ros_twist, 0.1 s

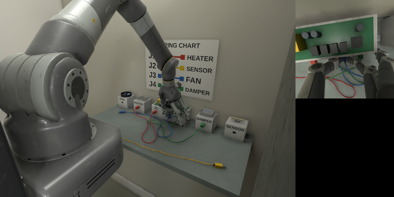R 678 16 56, 13 -1 -99, -28 -96 -3, 9, tips 0 -18 175, 30 95 176, 0 14 177, -30 95 176. Base. Camera -107 -310 467, 81 48 -35, 50 -87 -2

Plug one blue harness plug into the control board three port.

twist: {linear: {x: 0.002, y: -0.001, z: 0.010}, angular: {x: 0.00, y: 0.00, z: 0.00}}
gripper: {position: 0.001}
thumb: {thumb_x: 0.000, thumb_y: -0.081, thumb_z: 0.030}
index: {index_x: 0.000, index_y: 0.000, index_z: 0.000}
middle: {middle_x: 0.000, middle_y: 0.111, middle_z: 0.041}
ring: {ring_x: 0.000, ring_y: 0.000, ring_z: 0.000}
cmd_vel: {linear: {x: 0.000, y: 0.000}, angular: {z: 0.00}}
